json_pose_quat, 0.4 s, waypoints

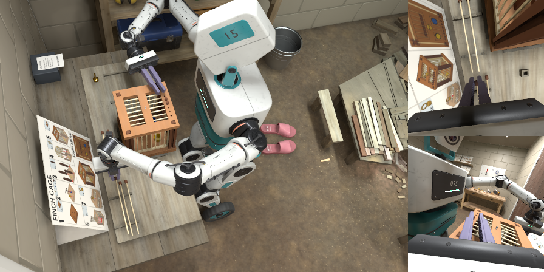R 297 -94 1142, -28 95 -14, 95 29 10, 15. L 540 132 941, 0 0 -100, -100 2 0, 11. Base. Camera 542 706 2328, -26 -41 -87, -94 32 12
{"right": {"position": [0.297, -0.094, 1.142], "rotation": [0.504, -0.421, -0.625, -0.422], "gripper": 0.015}, "left": {"position": [0.540, 0.132, 0.941], "rotation": [0.002, 0.700, -0.714, 0.001], "gripper": 0.011}, "base": [0.000, 0.000, 0.000]}

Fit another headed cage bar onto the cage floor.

{"right": {"position": [0.353, -0.097, 1.163], "rotation": [0.385, -0.284, -0.764, -0.433]}, "left": {"position": [0.473, 0.113, 1.076], "rotation": [0.159, 0.664, -0.720, 0.126], "gripper": 0.000}}
